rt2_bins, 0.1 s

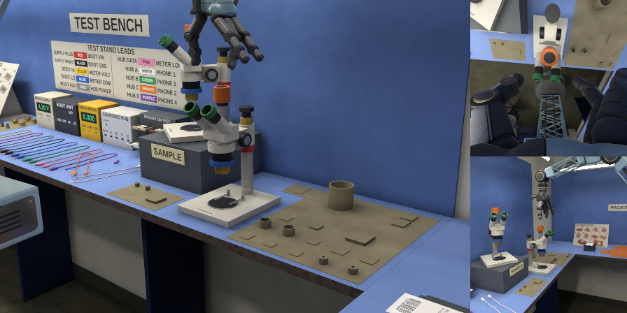R 829 33 425, 0 0 -100, -6 -100 0, 96, tips 0 -61 176, 30 122 159, 0 58 178, -30 124 157. Base. Camera -322 -855 599, 78 56 -29, 58 -82 -2

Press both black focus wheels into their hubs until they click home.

1 128 128 128 128 128 128 94 128 128 128 128 128 128 128 128 128 128 128 128 128 128 128
